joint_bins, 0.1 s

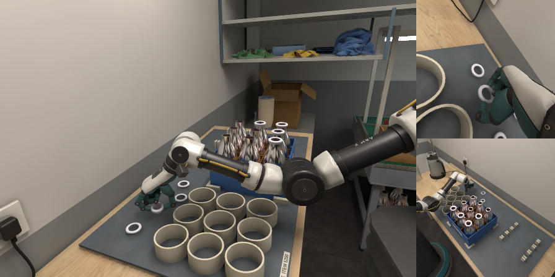R joints 57 -5 56 7 -74 -15, 703 -152 948, 0 0 -100, 95 31 0, 21, tips 17 22 106, 17 72 107, 7 43 72, -10 41 64, -21 39 58. Torso joints 352. Base. Camera 408 422 1409, 20 -91 -36, -98 -20 -5

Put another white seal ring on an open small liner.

121 129 153 128 112 130 54 128 128 128 128 128 128 128 128 128 128 128 128 128 128 128 128 128 128 128
